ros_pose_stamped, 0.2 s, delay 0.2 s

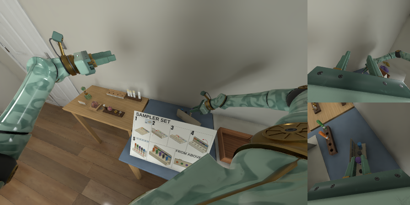R 410 -517 129, 56 28 -78, 44 -90 -1, 15. L 566 -84 537, 7 -100 3, -100 -7 5, 50. Base. Head -28 45. Camera 108 -39 697, 62 -33 -71, -47 -88 0
right_pose: {position: {x: 0.4104, y: -0.5168, z: 0.1289}, orientation: {x: -0.918, y: -0.213, z: -0.325, w: 0.079}}
right_gripper: {position: 0.0154}
left_pose: {position: {x: 0.5660, y: -0.0837, z: 0.5365}, orientation: {x: 0.522, y: -0.460, z: 0.514, w: 0.502}}
left_gripper: {position: 0.0503}
base: {forward: 0.0000, left: 0.0000, turn_left: 0.000}
head: {pan: -0.488, tilt: 0.785}

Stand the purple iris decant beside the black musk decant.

right_pose: {position: {x: 0.4097, y: -0.5145, z: 0.1119}, orientation: {x: -0.918, y: -0.213, z: -0.324, w: 0.077}}
right_gripper: {position: 0.0090}
left_pose: {position: {x: 0.5658, y: -0.0834, z: 0.5367}, orientation: {x: 0.522, y: -0.460, z: 0.514, w: 0.502}}
base: {forward: 0.0001, left: 0.0000, turn_left: 0.000}
head: {pan: -0.487, tilt: 0.785}
